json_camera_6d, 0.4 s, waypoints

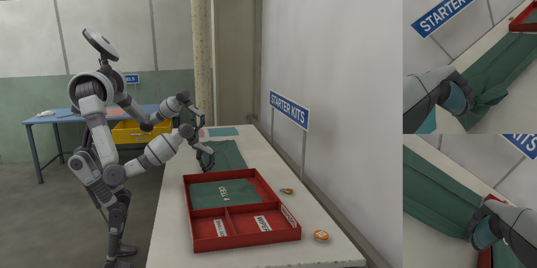R 19 194 1668, -5 96 29, 100 4 5, 0, tips 23 53 150, 30 72 154, 6 71 153. L -33 -51 2118, -4 95 30, -98 -9 15, 0, tips 22 -55 150, 31 -71 154, 6 -68 153. Base. Camera 1539, -4 -96 -29
{"right": {"position": [0.019, 0.194, 1.668], "rotation": [-0.032, -0.290, 0.957, 0.998, 0.039, 0.045], "gripper": 0.000, "thumb": [0.023, 0.053, 0.150], "index": [0.030, 0.072, 0.154], "middle": [0.006, 0.071, 0.153]}, "left": {"position": [-0.033, -0.051, 2.118], "rotation": [-0.170, 0.288, -0.942, -0.984, -0.091, 0.150], "gripper": 0.000, "thumb": [0.022, -0.055, 0.150], "index": [0.031, -0.071, 0.154], "middle": [0.006, -0.068, 0.153]}, "base": [0.000, 0.000, 0.000]}

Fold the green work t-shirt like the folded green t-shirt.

{"right": {"position": [0.033, 0.190, 1.667], "rotation": [-0.032, -0.290, 0.957, 0.997, 0.058, 0.051], "gripper": 0.000, "thumb": [0.025, 0.071, 0.142], "index": [0.029, 0.056, 0.148], "middle": [0.006, 0.064, 0.150]}, "left": {"position": [0.025, -0.061, 2.120], "rotation": [-0.155, 0.292, -0.944, -0.986, -0.105, 0.130], "gripper": 0.000, "thumb": [0.025, -0.073, 0.142], "index": [0.029, -0.055, 0.148], "middle": [0.007, -0.063, 0.150]}, "base": [0.000, 0.000, 0.000]}
